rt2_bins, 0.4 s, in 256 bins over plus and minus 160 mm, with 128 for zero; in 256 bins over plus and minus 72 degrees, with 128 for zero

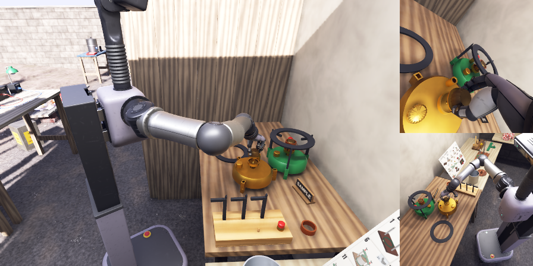R 511 -261 157, 0 0 -100, 100 0 0, 33, tips 12 15 104, 20 60 105, 5 61 105, -8 36 47. Base. Camera -122 -831 697, 46 75 -48, 85 -53 -1

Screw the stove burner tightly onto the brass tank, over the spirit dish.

0 128 128 121 128 128 128 196 128 128 128 128 128 128 128 128 128 128 128 128 128 128 128
